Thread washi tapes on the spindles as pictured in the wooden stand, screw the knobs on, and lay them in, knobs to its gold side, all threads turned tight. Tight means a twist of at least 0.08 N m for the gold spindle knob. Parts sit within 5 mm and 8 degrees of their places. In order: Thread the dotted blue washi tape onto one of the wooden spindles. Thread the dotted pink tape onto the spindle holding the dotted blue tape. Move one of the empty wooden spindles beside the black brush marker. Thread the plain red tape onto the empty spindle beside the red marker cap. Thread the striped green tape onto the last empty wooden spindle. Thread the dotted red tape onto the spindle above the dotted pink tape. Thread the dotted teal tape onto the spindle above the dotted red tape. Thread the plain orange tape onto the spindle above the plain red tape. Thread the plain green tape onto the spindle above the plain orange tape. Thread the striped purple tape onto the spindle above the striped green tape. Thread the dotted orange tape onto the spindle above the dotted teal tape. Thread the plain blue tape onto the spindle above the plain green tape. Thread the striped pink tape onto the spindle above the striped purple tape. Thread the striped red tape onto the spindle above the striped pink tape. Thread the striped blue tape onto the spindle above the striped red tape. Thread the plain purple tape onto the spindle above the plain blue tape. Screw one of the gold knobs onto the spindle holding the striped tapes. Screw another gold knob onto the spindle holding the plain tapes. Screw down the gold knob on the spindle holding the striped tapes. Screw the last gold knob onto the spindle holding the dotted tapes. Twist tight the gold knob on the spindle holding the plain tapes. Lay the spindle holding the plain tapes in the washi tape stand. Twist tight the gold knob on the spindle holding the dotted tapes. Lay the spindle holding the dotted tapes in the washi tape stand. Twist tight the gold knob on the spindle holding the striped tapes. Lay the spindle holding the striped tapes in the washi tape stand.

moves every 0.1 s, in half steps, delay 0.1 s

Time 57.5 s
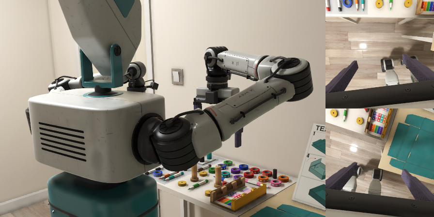C511 R543583526500600500578500437128e576526459 L478595569500600500578500437128e407545587

hold
B500500504
B500500513
B500500526
L498500501 B500500538
R498500501 B500500549
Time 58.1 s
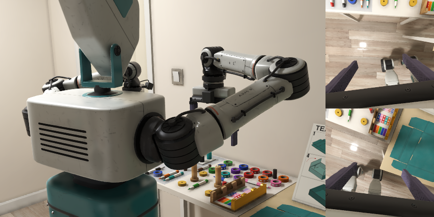C511 R538583532500600500582500443128e576526468 L470595571500600500582500443128e398545583

R498500501 B500500558
B500500566
R498500501 L497500499 B500500571
B500500573
B500500573
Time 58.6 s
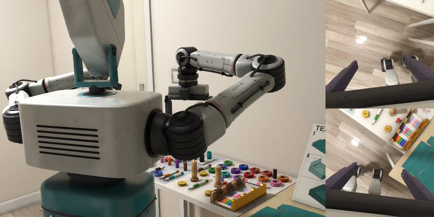C511 R520583550500600500593500463128e572526492 L445594572500600500593500464128e375545570

B500500571
B500500566
B500500559
B500500551
B500500541
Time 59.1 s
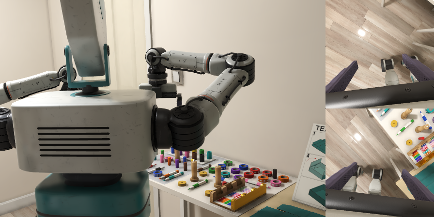C511 R493583565500600500599500490128e557526527 L415594566500600500600500490128e346545541

L503500501 B500500529
B500500516
R504500500 L503500501 B502500505
B508500500
R501500502 B517500499
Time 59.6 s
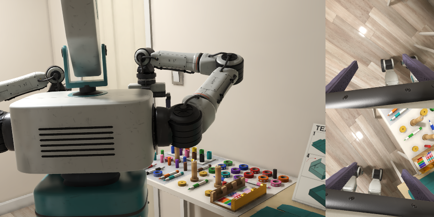C511 R488583567500600500600500496128e554526533 L409594564500600500600500496128e342545535

B528500500
B538500500
B546500500
B553500500
B559500500
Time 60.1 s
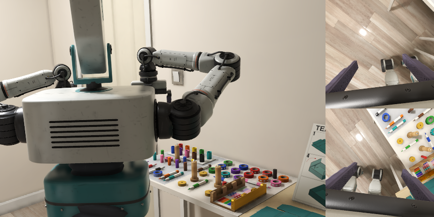C511 R489583587500600500600500495128e555526549 L410594584500600500600500496128e343545553

B563500500
B564500500
B565500500
L500500500 B564500500
B561500499
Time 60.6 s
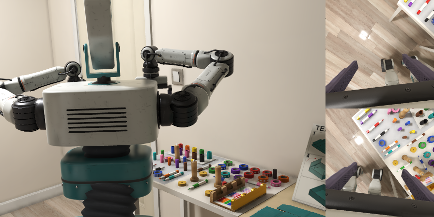C511 R490583626500600500600500496128e556526592 L412594623500600500600500496128e345545595

B557500499
B551500500
B544500500
B535500500
B526500500
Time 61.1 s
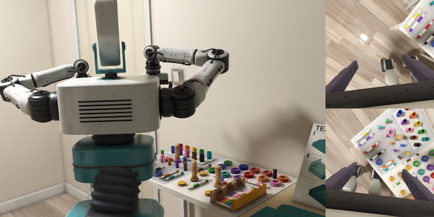C511 R492583653500600500600500495128e558526619 L414595651500600500600500496128e346545622

B516500500
hold
B500500494
B500500484
B500500473
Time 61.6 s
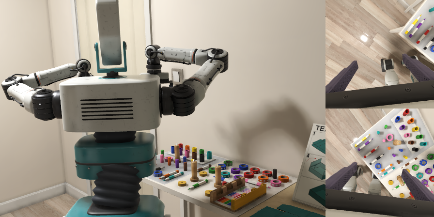C511 R493583656500600500600500494128e558526622 L415594655500600500600500494128e347545627

B500500462
R502500499 L502500499 B501500452
B501500444
R503500501 B500500437
R502500499 L503500501 B500500431
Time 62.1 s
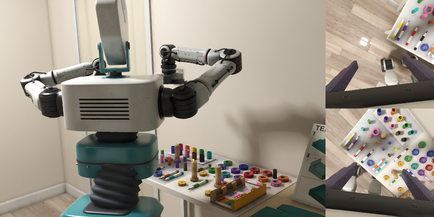C511 R514583647500600500597500474128e571526599 L437595661500600500597500474128e365545648

B500500427
B500500425
B500500424
B500500425
B500500428
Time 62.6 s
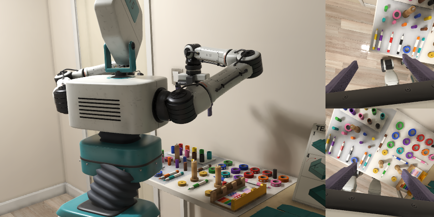C511 R539583627500600500585500447128e579526564 L469595662500600500585500448128e397545671

B500500432
B500500438
B500500445
L498500501 B500500453
B500500463
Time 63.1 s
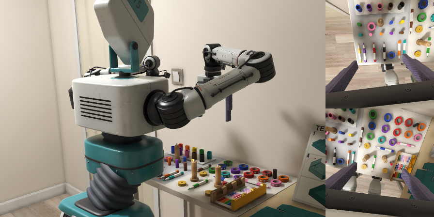C511 R552583607500600500572500430128e579526540 L492595657500600500572500431128e421545680

R498500501 L498500501 B500500474
B500500485
L498500501
R499500503
hold
